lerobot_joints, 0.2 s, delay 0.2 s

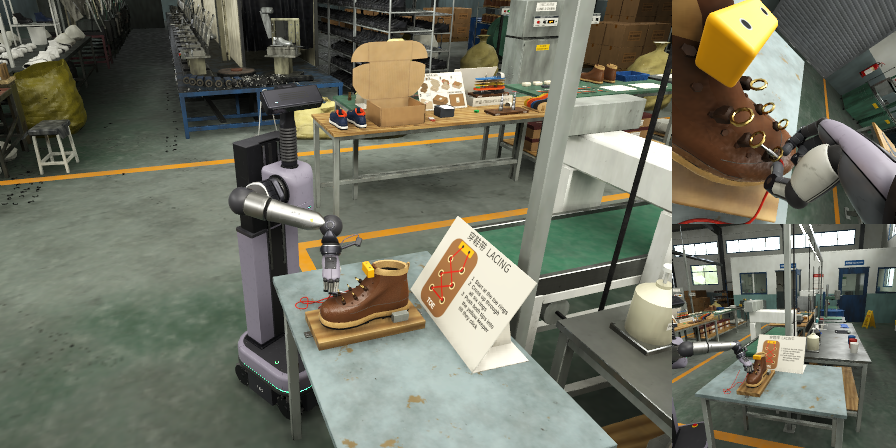R joints 126 52 50 91 -102 -75 88, 567 -303 119, -3 7 -100, 63 -77 -7, 5, tips 15 27 90, 15 52 91, 6 37 62, -8 34 55. Torso joints 677. Base. Camera 1423 -1221 968, -61 66 -44, 74 68 -1
{"j1.pos": 125.6, "j2.pos": 51.9, "j3.pos": 49.6, "j4.pos": 91.0, "j5.pos": -102.3, "j6.pos": -74.8, "j7.pos": 88.0, "grip.pos": 6, "thumb_x.pos": 15.1, "thumb_y.pos": 26.7, "thumb_z.pos": 90.4, "index_x.pos": 15.1, "index_y.pos": 51.6, "index_z.pos": 91.2, "middle_x.pos": 5.6, "middle_y.pos": 36.5, "middle_z.pos": 62.2, "ring_x.pos": -8.4, "ring_y.pos": 33.7, "ring_z.pos": 55.3, "t1.pos": 677.0, "forward.pos": 0.0, "left.pos": 0.0, "turn_left.pos": 0.0}

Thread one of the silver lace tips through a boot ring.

{"j1.pos": 126.5, "j2.pos": 52.2, "j3.pos": 52.0, "j4.pos": 90.0, "j5.pos": -101.5, "j6.pos": -77.5, "j7.pos": 85.8, "grip.pos": 5, "thumb_x.pos": 14.7, "thumb_y.pos": 27.5, "thumb_z.pos": 90.4, "index_x.pos": 15.0, "index_y.pos": 51.6, "index_z.pos": 91.2, "middle_x.pos": 5.6, "middle_y.pos": 36.6, "middle_z.pos": 62.2, "ring_x.pos": -8.4, "ring_y.pos": 33.6, "ring_z.pos": 55.0, "t1.pos": 677.3, "forward.pos": -0.1, "left.pos": -0.1, "turn_left.pos": 0.0}
